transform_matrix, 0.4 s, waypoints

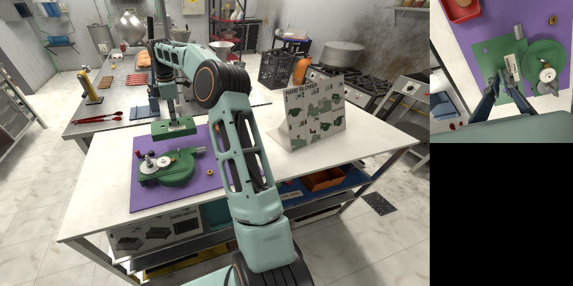R 655 82 165, 0 -1 -100, -100 2 0, 11. Base. Camera 1 108 589, 71 -24 -66, -31 -95 0
matrix: -0.022 -1.000 0.005 0.655 -1.000 0.022 -0.005 0.082 0.005 -0.005 -1.000 0.165; gripper: 0.011
base: 0.000 0.000 0.000

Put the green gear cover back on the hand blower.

matrix: -0.012 -1.000 0.006 0.590 -1.000 0.012 -0.007 0.115 0.007 -0.006 -1.000 0.208; gripper: 0.000
